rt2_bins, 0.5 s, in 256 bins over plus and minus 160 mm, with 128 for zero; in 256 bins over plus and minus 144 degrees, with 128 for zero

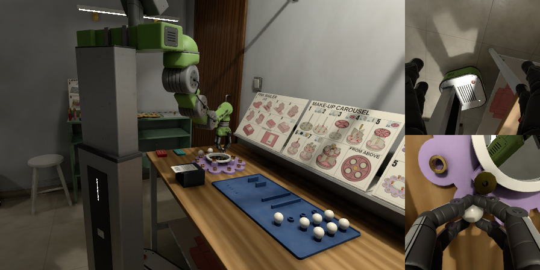R 642 -62 57, 0 0 -100, -86 51 0, 0, tips 19 -4 145, 18 7 146, -18 11 146, -18 -12 146. L 270 564 151, 0 0 -100, 95 -31 0, 126, tips 18 74 147, 18 -74 147, -18 -74 147, -18 74 147. Base. Camera -664 -861 539, 78 57 -25, 60 -80 4

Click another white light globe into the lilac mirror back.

0 128 127 138 128 128 128 204 128 109 132 128 151 133 128 148 133 128 108 133 128 128 128 128 128 128 0 128 128 128 128 128 128 128 128 128 128 128 128 128 128 128
